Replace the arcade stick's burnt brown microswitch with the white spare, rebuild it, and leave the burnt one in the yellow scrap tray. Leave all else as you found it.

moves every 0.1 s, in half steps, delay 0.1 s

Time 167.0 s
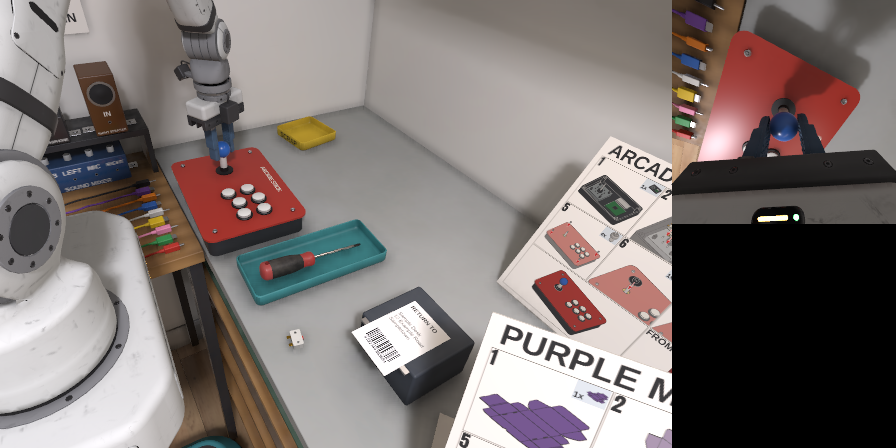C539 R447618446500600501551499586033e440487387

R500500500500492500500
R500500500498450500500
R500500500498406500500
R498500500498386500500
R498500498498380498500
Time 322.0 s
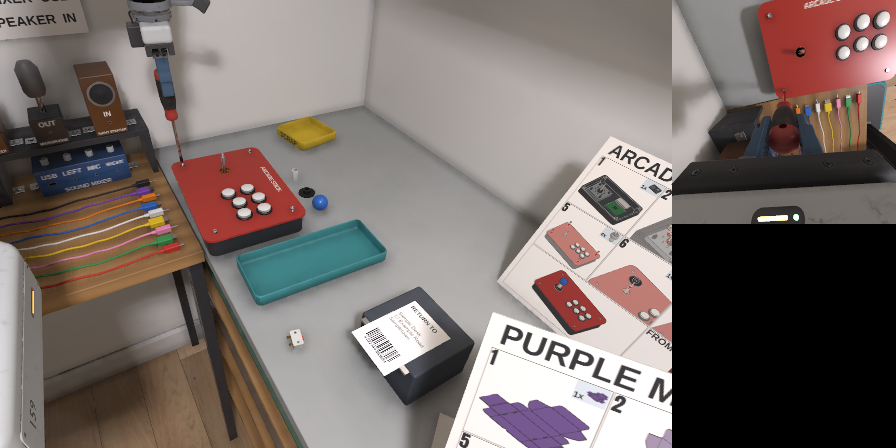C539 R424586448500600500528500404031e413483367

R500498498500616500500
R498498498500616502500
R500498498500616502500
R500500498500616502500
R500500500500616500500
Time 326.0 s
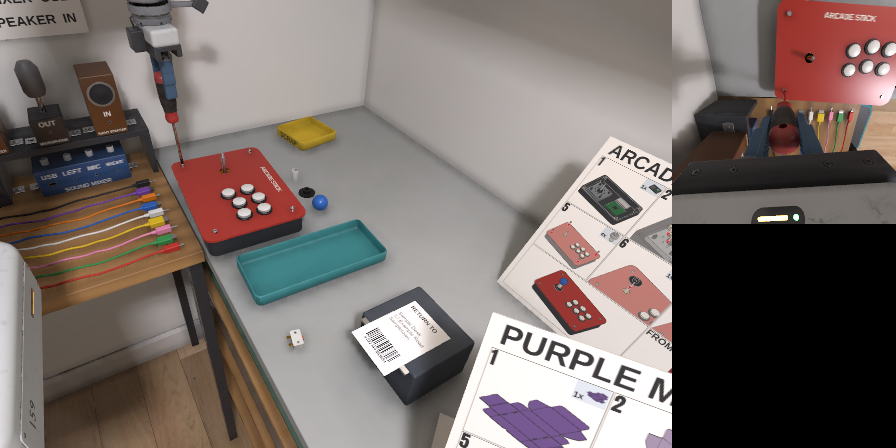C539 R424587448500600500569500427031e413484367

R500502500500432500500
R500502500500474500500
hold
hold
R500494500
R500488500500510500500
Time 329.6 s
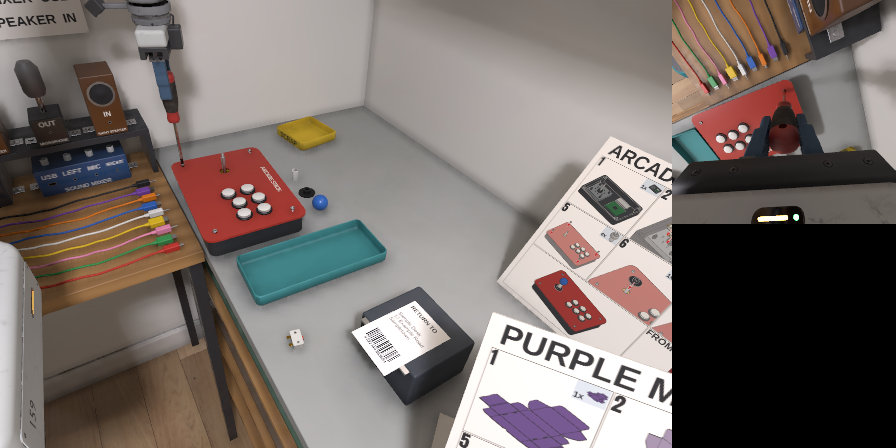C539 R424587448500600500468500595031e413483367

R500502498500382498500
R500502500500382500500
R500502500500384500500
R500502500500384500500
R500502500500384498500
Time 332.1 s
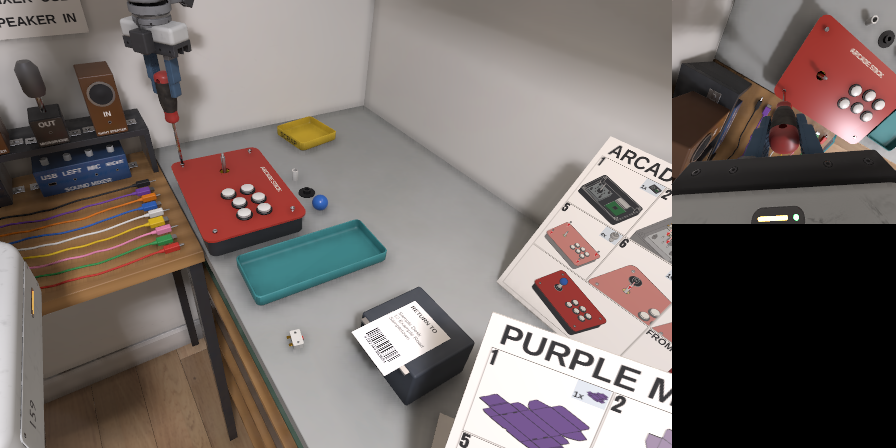C539 R424587448500600500592500462031e413483367

R500494500500588500500
R500498500500606500500
R500500500500608502500
R500500500500608502500
R502498500500608500500
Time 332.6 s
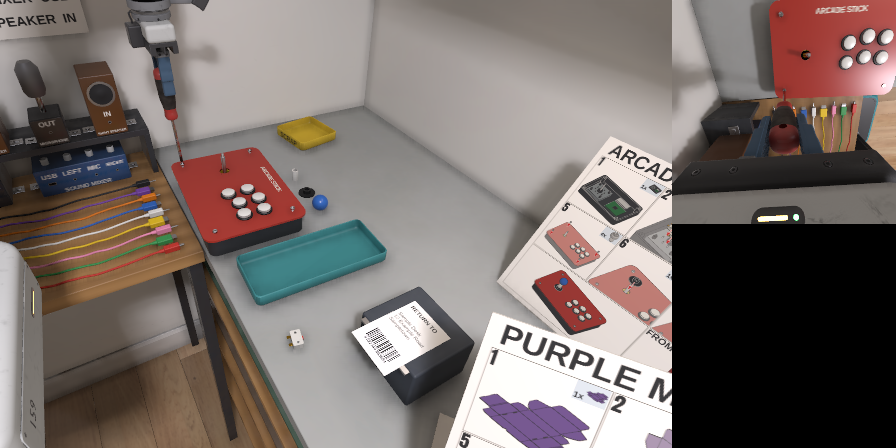C539 R424585448500600500543500410031e412483366

R502498498500608500500
R500500498500600500500
R500506498500564502500
R500512500500516502500
R500510500500458500500
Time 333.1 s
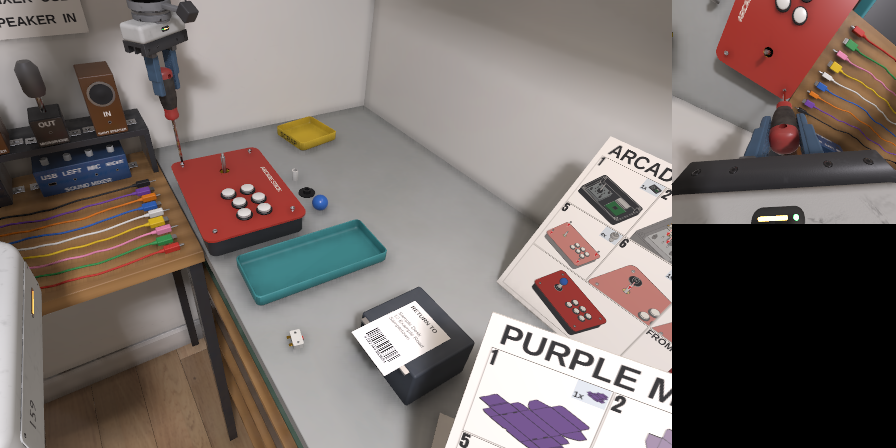C539 R424586448500600500458500409031e413483367

R500504500500414498500
R500502500500396498500
R500502500500392498500
R500502500500392498500
R498502500500392498500
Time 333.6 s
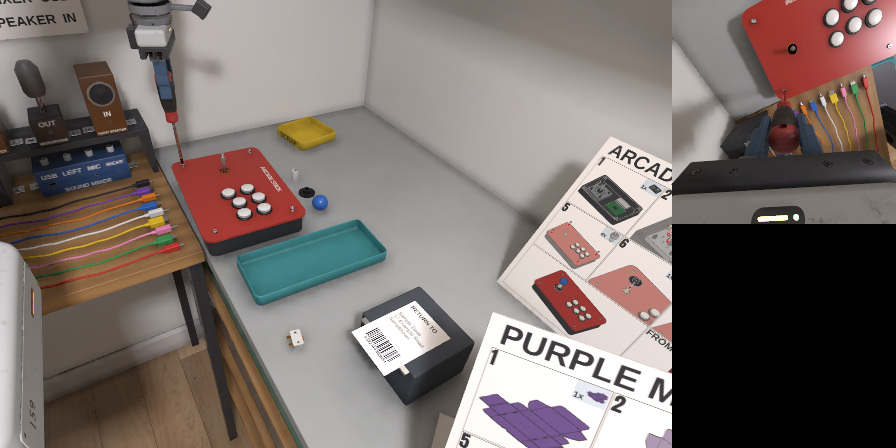C539 R424587448500600500528500404031e413484367

R498502500500392498500
R498502500500398500500
R500502500500436500500
R500502500500476500500
hold
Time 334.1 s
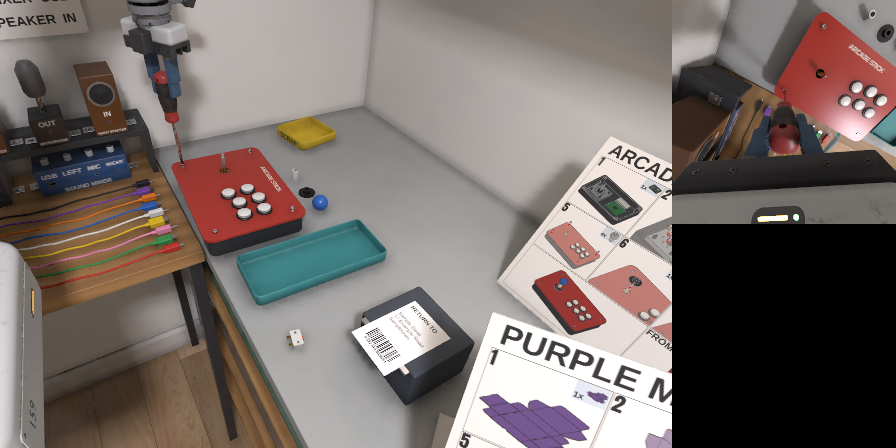C539 R424587448500600500592500460031e413484367

hold
R500474500500506500500
R502448496500514500500
R505444491500530500500
R508464483500550500500
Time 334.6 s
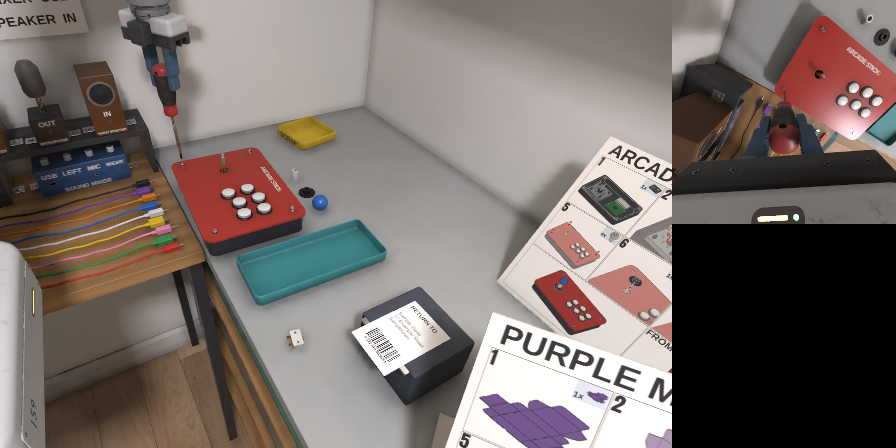C539 R424582448500600500591500458031e412481365

R511482479500568500500
R513492473498582502500
R516496470500594502500
R518498468500604500500
R518498468498608500500
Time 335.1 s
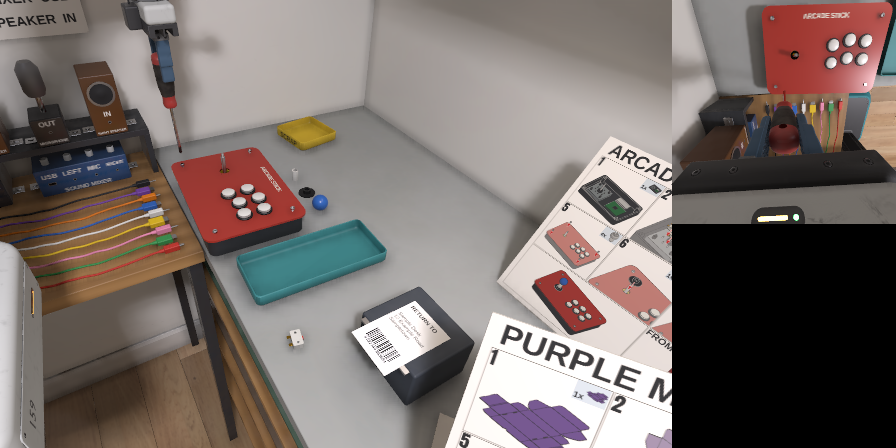C539 R427577442500600500545500411031e413477359

R518500466498608500500
R518500466500608500500
R518498466500610500500
R518498466500610502500
R518500468500608502500
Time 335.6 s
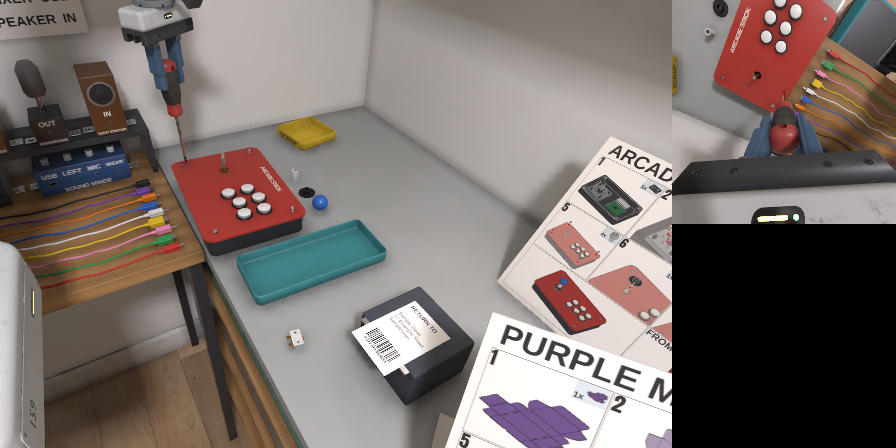C539 R432576433500600500448500414031e415472353

R518500468500608500500
R518498466500608500500
R518500466500610502500
R518500466500610502500
R518500468498608500500
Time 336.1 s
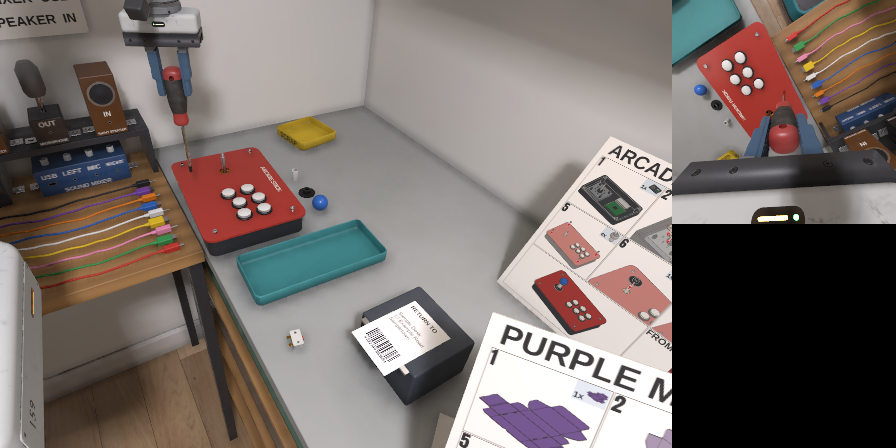C539 R437577425500600500401500489031e416469347

R516498466498608500500
R518498466500608500500
R518498466502610500500
R518500468500610502500
R518500468500608502500
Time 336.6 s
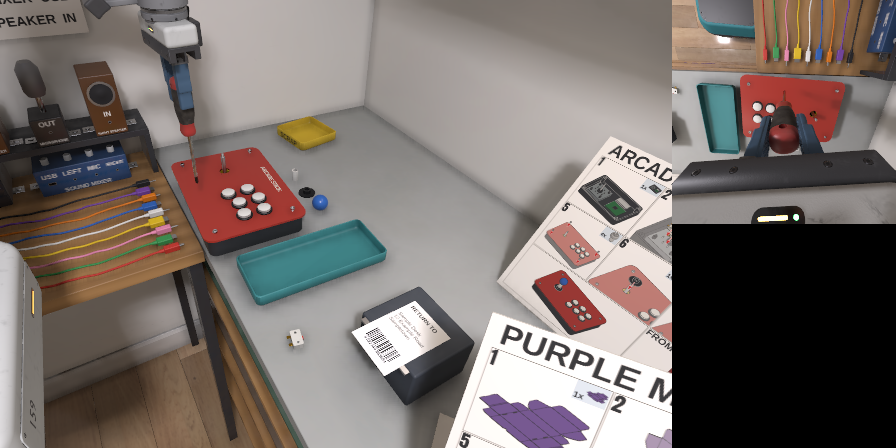C539 R442577415500600500447500585031e418466341

R518500468500608500500
R518498466500610500500
R516498466500610500500
R518500466500608500500
R518498466500608500500
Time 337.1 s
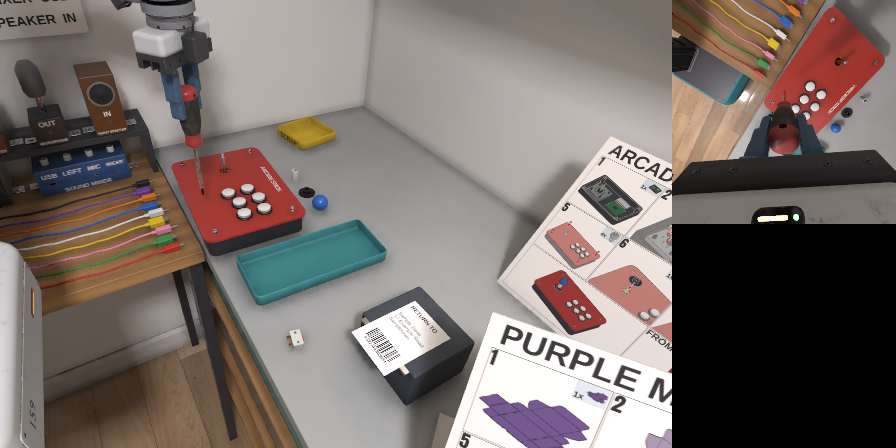C539 R447577406500600500544500590031e419463336

R518498466500608500500
R518500466500608500500
R518500468500606500500
R513500473500592500500
R511498479500570500500
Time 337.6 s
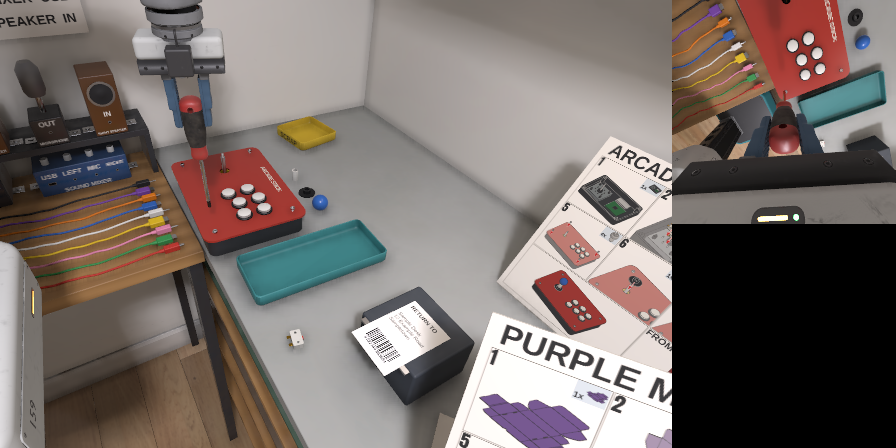C539 R452577397500600500599500511031e419461330

R505498489500540500500
hold
R500500500
hold
R500502500
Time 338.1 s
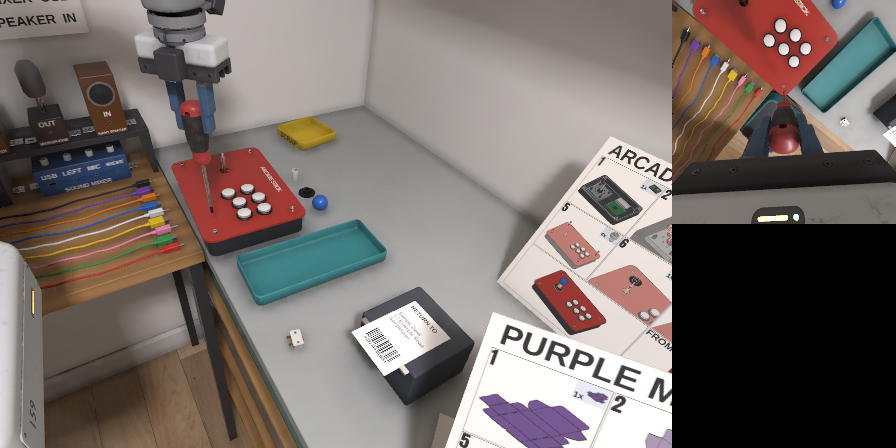C539 R453577394500600500597500477031e419460329

R500514500
R498530500
R500542502
R500546502
R500534500
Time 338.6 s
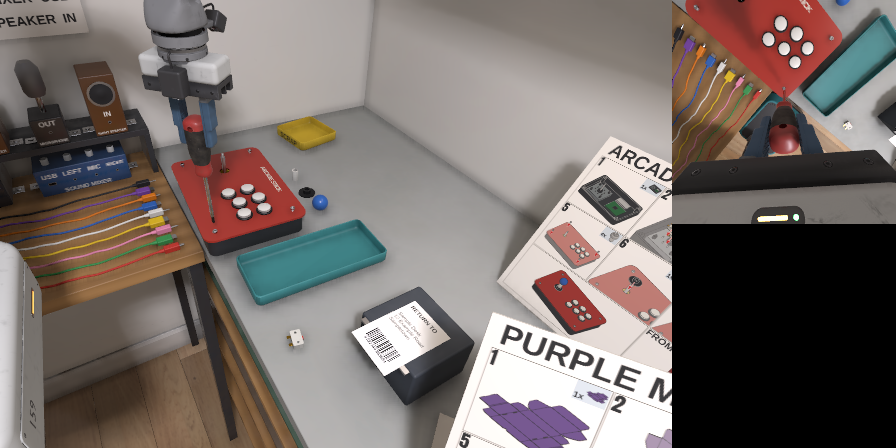C539 R453584395500600500597500477031e421462332

R500520498
R500510498
R500508500500492500500
R500506500498450500500
R500506500498406500500
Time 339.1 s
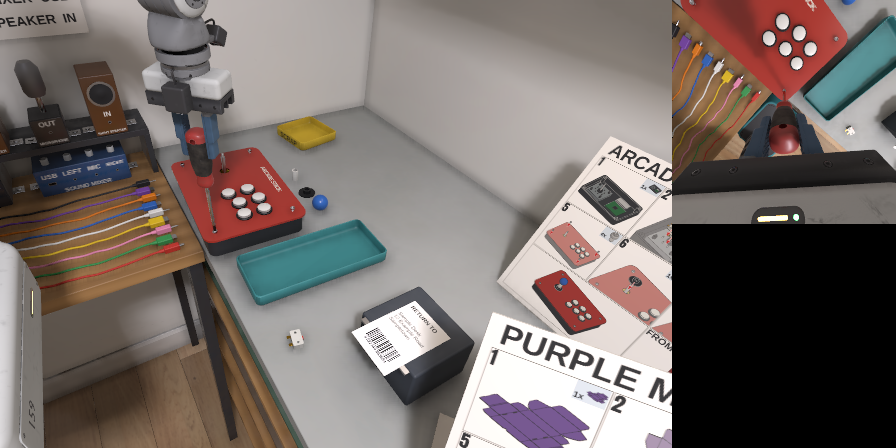C539 R453588395500600500599500484031e422463335

R500508498498386500500
R498508498500380498500
R498506498500380498500
R500504500498380500500
R500504500498380500500
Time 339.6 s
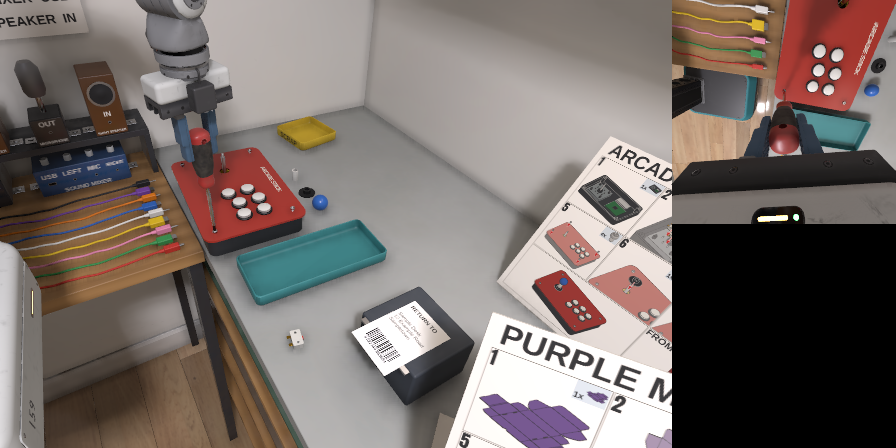C539 R453588394500600501562499578031e422463335

R500504498498380500500
R500504498500380500500
R500504500500380500500
R500504500498380498500
R500504500498378498500
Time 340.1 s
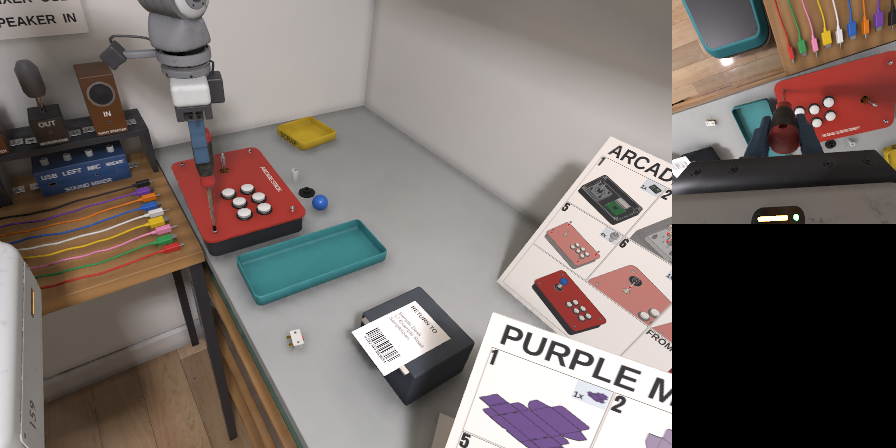C539 R453588394500600500468500595031e423464335

R500504500500378500500
R502504500500380500500
R500504500498380500500
R500504500498380498500
R500504500500380498500
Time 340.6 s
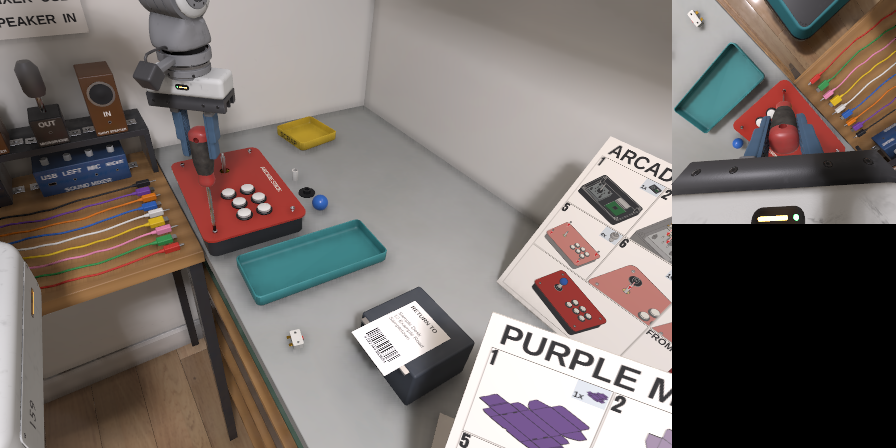C539 R453588394500600500401500513031e423464335

R500504500500380500500
R500504500498380500500
R500506500498380498500
R498504500500380498500
R500504500500380500500
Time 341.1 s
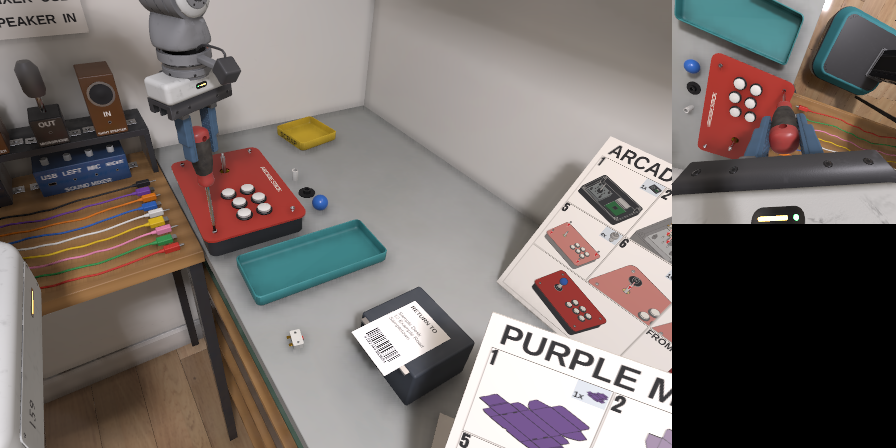C539 R453588394500600500454500411031e423464335

R500504500498378500500
R498504500498378498500
R498504500500380498500
R500506500498388500500
R500506500498430500500
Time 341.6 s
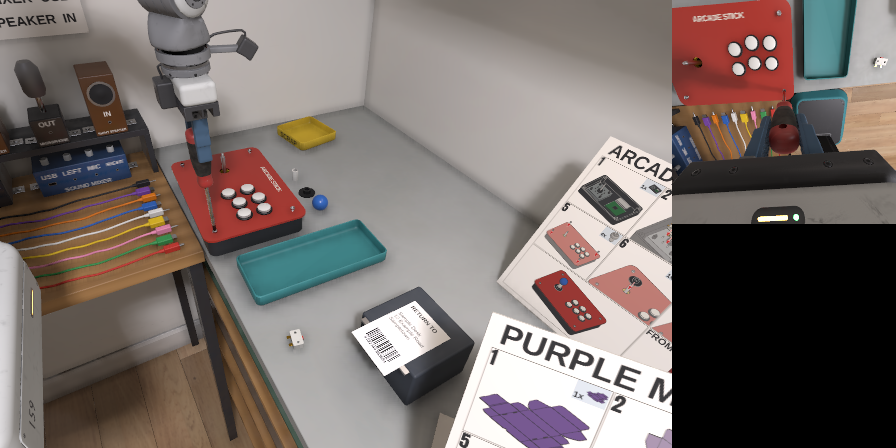C539 R453588395500600500559500419031e422464335

R498506498500474500500
hold
R500506500
R500504500
R500496500
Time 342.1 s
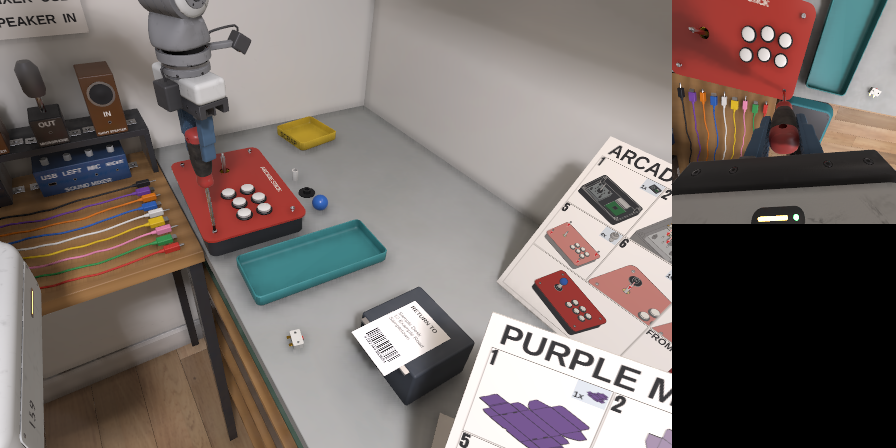C539 R453588395500600501574500433031e423464335

R500488500500508500500
R500488500500548500500
R500494500500590500500
R500498500500610502500
R502498500500616502500
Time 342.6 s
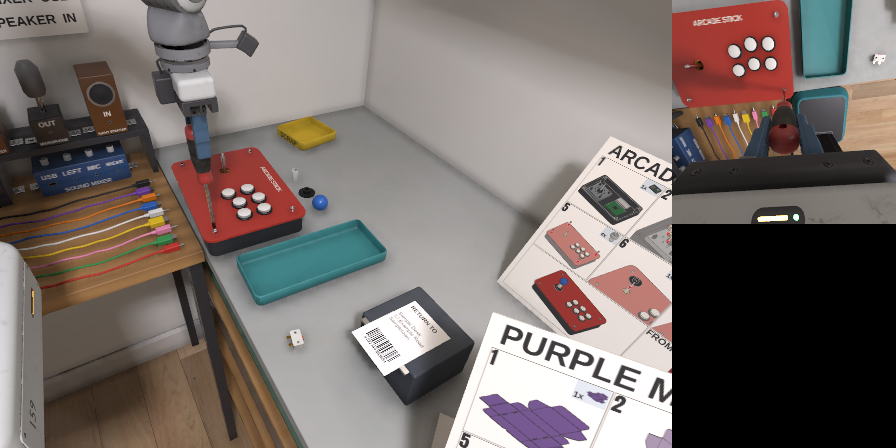C539 R453586395500600500538500407031e422463334

R502500498500616500500
R500500498500616500500
R498500500500616502500
R500498500500616502500
R500498498500616502500
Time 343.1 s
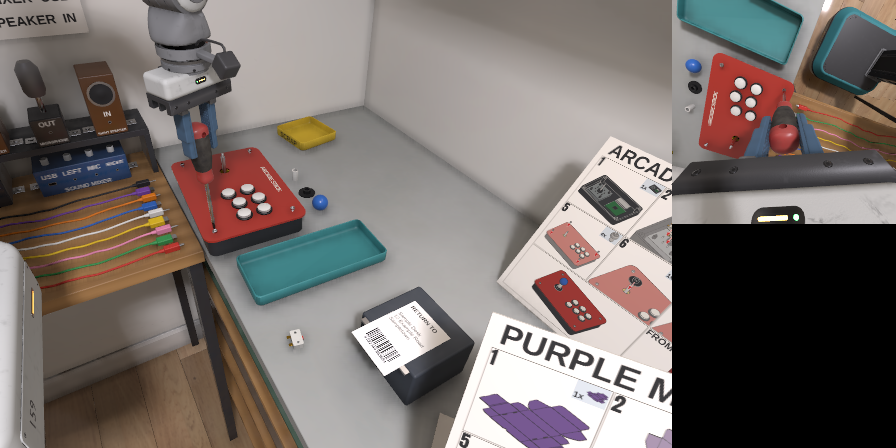C539 R453586395500600500436500423031e422463334

R498498498500616500500
R498500498500616500500
R498500500500614502500
R500500500500616502500
R500500500500616500500
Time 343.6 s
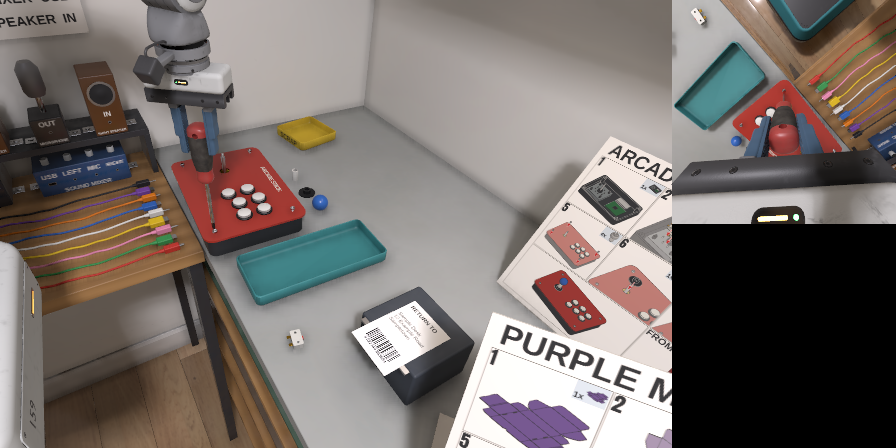C539 R453586394500600500400500510031e422463334

R498500500500616500500
R498498500502616502500
R500498500502616502500
R500500500500616500500
R498500500500616500500
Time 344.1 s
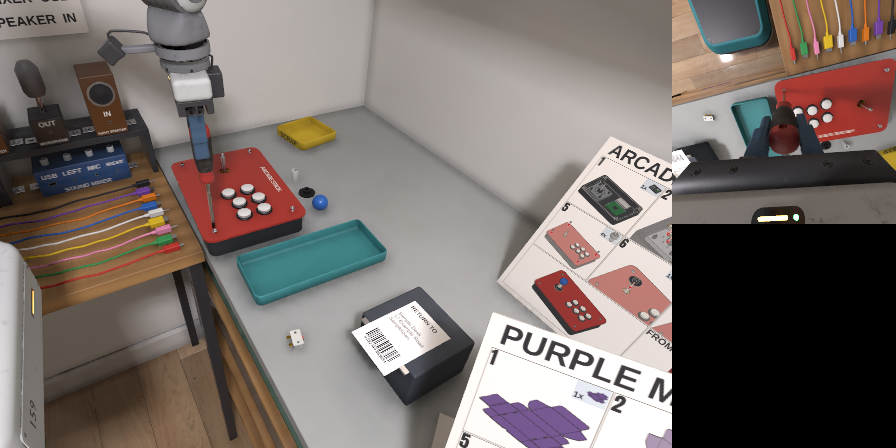C539 R453586394500600500472500596031e422463334

R498498502500616502500
R500498500500616502500
R502500500500608500500
R500508500500568500500
R498512500500516500500
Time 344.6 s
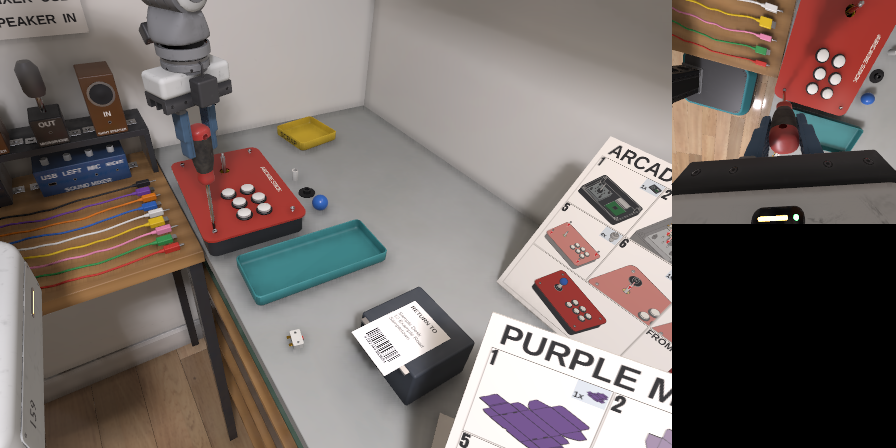C539 R453586394500600500567500574031e422463334

R500508500500456500500
R500504500500408500500
R500502500500388500500
R498502500500384500500
R500502500500384500500
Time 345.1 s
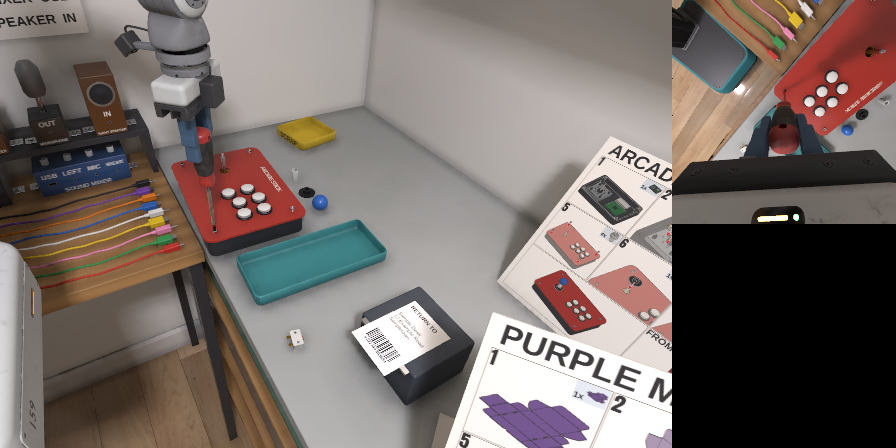C539 R453588394500600500511500599031e422464335

R500502498500384500500
R500502498500384500500
R500502500500382500500
R500502500498382500500
R500502500498384500500
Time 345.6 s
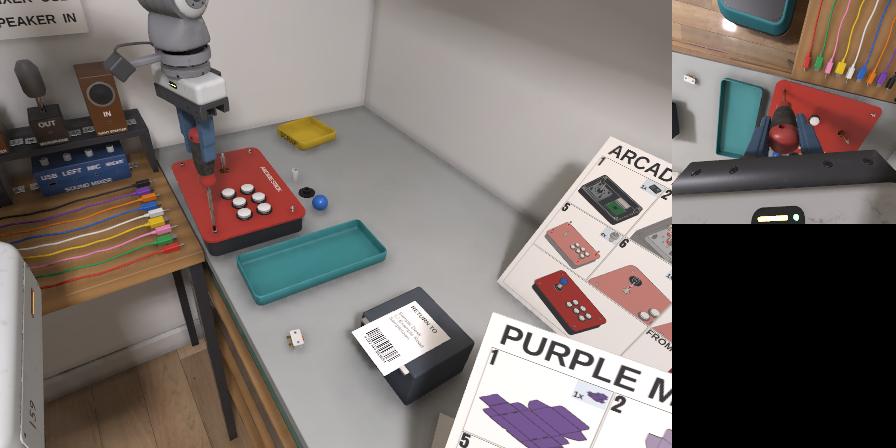C539 R453588394500600500417500556031e422463335

R500502500500384500500
R500502500500384500500
R500502500500382498500
R500502500500382498500
R500502500498384498500
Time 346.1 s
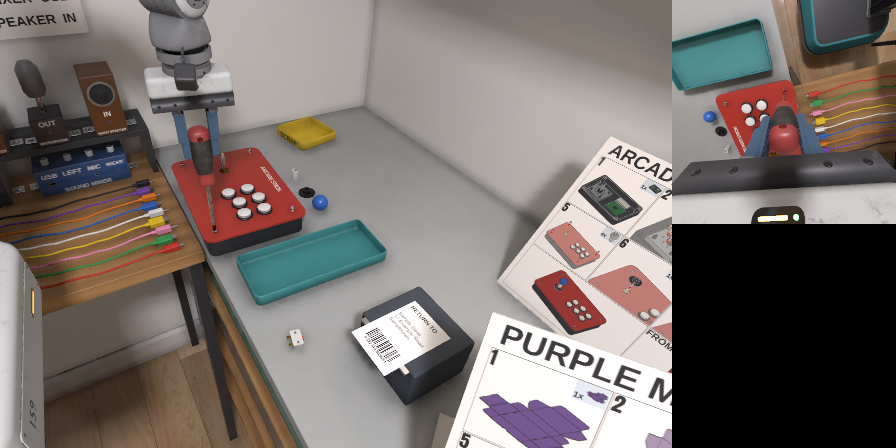C539 R453588394500600501411500453031e423463335

R500502502498384500500
R500502502498384500500
R500502500500384498500
R498502500500382498500
R500502500500382498500
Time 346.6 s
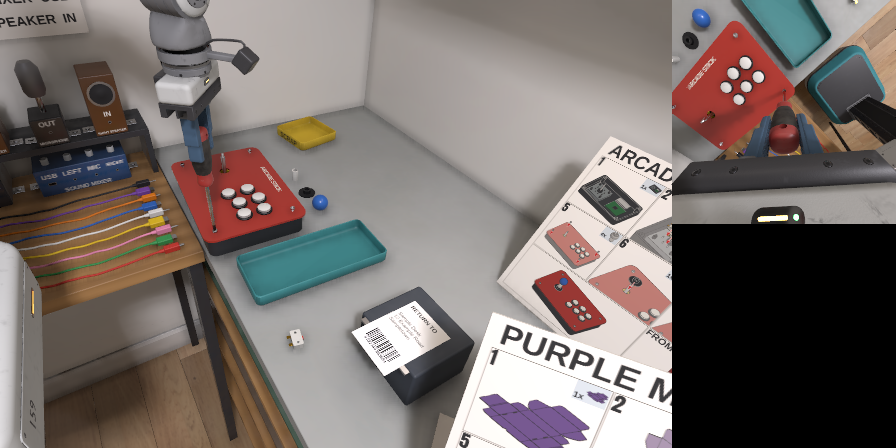C539 R453587395500600500499500400031e423464335

R500502500500384500500
R500502500500392500500
R498502500500432498500
hold
R500502500500496500500
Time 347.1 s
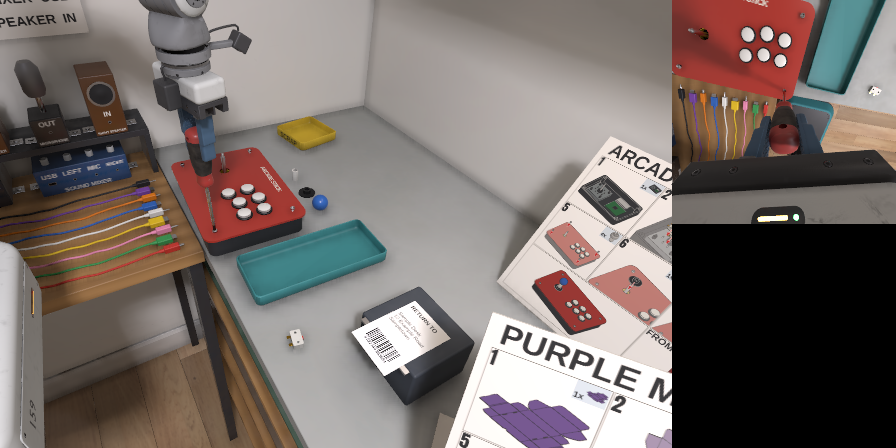C539 R453587395500600500574500433031e422464335

hold
hold
R500494500
R500488500500508500500
R500488500500548500500
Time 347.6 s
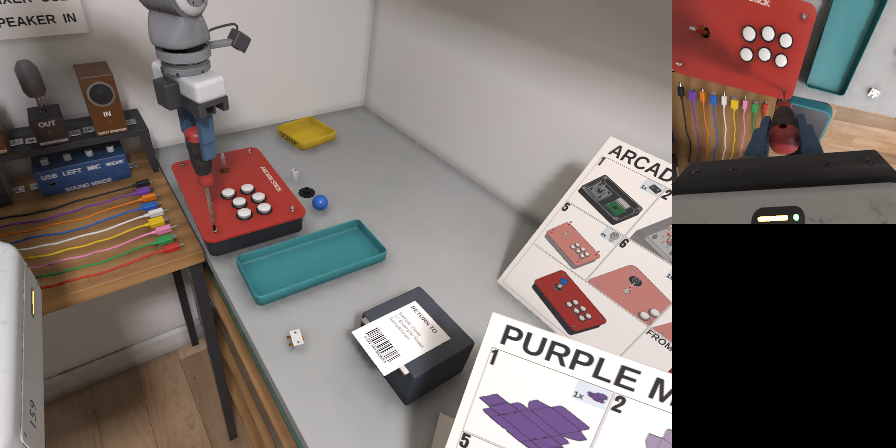C539 R453587395500600500574500433031e422463335

R500494500500592500500
R502500500500614502500
R502500498500616502500
R500500498500616500500
R498498498500616500500
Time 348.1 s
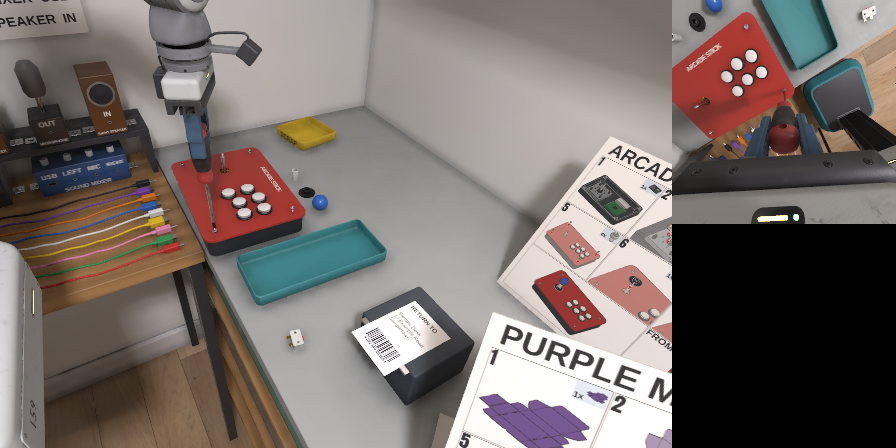C539 R453586395500600500495500400031e422463334

R498498498500616502500
R500500498500616502500
R500500500500616500500
R500500500500616500500
R500498498500616502500
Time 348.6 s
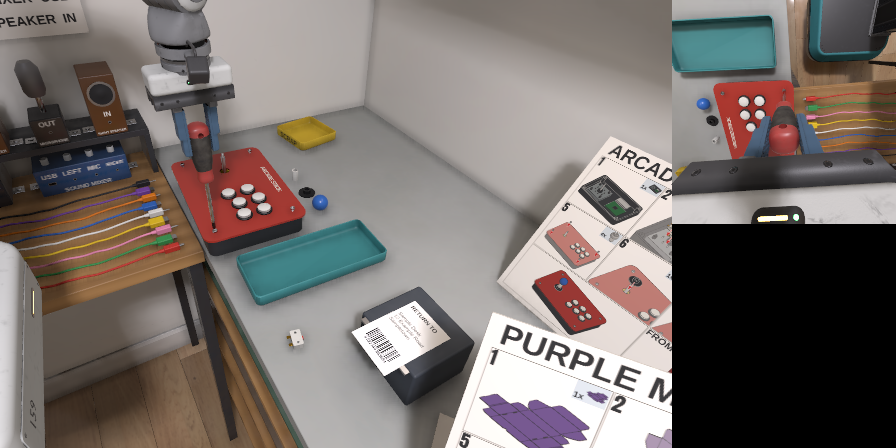C539 R453586394500600500409500458031e422463334

R500498498500616502500
R498500500500616500500
R498500500500614500500
R498498500500616500500
R500498500502616502500
